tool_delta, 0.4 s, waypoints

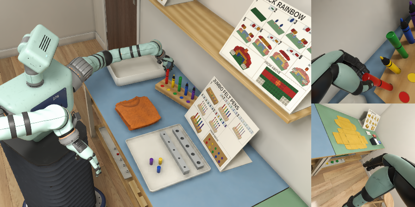R -189 877 640, 0 100 0, 81 0 -58, 81, tips 13 -10 103, 18 89 104, 3 90 105. L 129 1137 1560, 0 100 0, -90 0 -43, 12, tips 13 -26 104, 18 -52 105, 3 -51 104. Base. Camera 2064, 3 67 74, 100 -5 0

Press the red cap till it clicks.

R500500500 L500500494500500500488t501491497i499507498m500503499
